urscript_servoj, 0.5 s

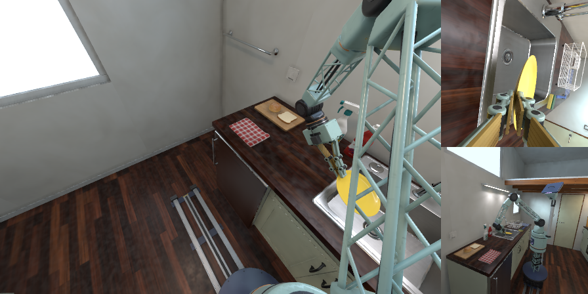R joints -5 49 107 -39 70 72, 615 -152 276, -49 -62 -61, -37 -48 79, 5. Torso joints 220. Base. Head 19 48. Camera 55 235 907, 63 21 -75, 32 -95 0
servoj([-0.0794, 0.8623, 1.8691, -0.6730, 1.2159, 1.2511])
rq_move(248)
set_torso([0.220])
set_base([0.000, 0.000, 0.0000])
set_head([0.3294, 0.8445])

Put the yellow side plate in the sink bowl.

servoj([0.0842, 0.8148, 2.0284, -0.8212, 1.0323, 1.2824])
rq_move(255)
